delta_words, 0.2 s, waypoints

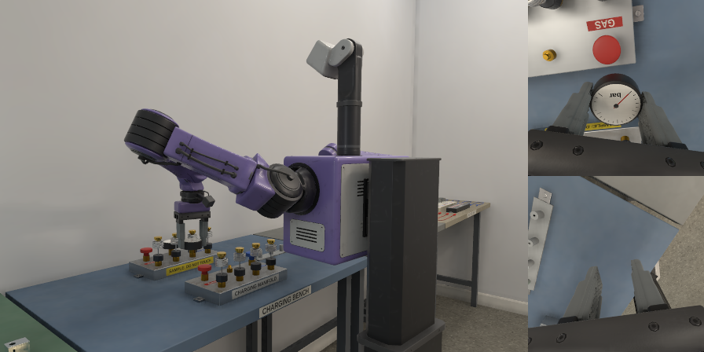R 257 224 1502, 0 100 0, 100 0 -9, 38. L -209 268 1130, -1 100 1, -86 0 -51, 57. Base. Camera 405, 0 6 100, 100 0 0

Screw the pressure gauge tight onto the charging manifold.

R right 0 tipaway 0 L right 64 down 4 away 32 ccw 1 tipright 1 close 6 B500500500
